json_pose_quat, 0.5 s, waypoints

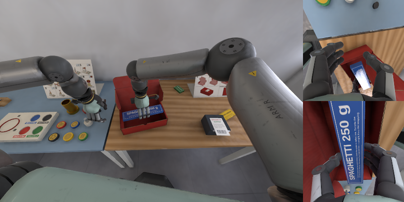R 495 119 113, 0 0 -100, -92 -40 0, 53, tips 0 -38 145, 23 32 146, 0 32 147, -23 33 147. L 419 330 162, 18 0 -98, 98 -2 18, 50, tips 0 34 145, 23 -34 147, 0 -33 147, -23 -33 147. Base. Camera 133 14 632, 66 9 -75, 14 -99 0
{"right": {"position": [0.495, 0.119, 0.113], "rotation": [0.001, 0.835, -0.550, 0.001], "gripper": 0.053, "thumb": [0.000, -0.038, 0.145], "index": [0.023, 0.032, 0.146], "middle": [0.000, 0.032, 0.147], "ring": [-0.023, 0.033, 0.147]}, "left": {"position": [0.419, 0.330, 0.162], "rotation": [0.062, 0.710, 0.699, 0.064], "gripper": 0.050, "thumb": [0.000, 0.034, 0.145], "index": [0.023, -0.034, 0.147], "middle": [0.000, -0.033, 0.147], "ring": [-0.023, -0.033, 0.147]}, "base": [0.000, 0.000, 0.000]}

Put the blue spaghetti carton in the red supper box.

{"right": {"position": [0.504, 0.124, 0.044], "rotation": [-0.001, 0.833, -0.553, 0.004], "gripper": 0.038, "thumb": [0.000, -0.021, 0.142], "index": [0.023, 0.024, 0.145], "middle": [0.000, 0.024, 0.145], "ring": [-0.023, 0.025, 0.145]}, "left": {"rotation": [0.061, 0.710, 0.699, 0.065], "gripper": 0.051, "thumb": [0.000, 0.035, 0.145], "index": [0.023, -0.033, 0.147], "middle": [0.000, -0.034, 0.147]}}
